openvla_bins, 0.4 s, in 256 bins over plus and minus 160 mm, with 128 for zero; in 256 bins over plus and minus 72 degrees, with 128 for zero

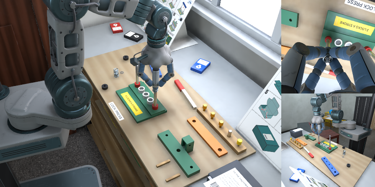R 53 -40 1060, 2 76 65, 5 -65 76, 15, tips 0 -18 157, 17 0 156, 0 16 157, -17 0 157. Base. Camera 826, -2 -75 -66

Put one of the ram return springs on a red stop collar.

129 153 149 128 128 128 0 128 128 128 128 128 128 128 128 128 128 128 128 128 128 128
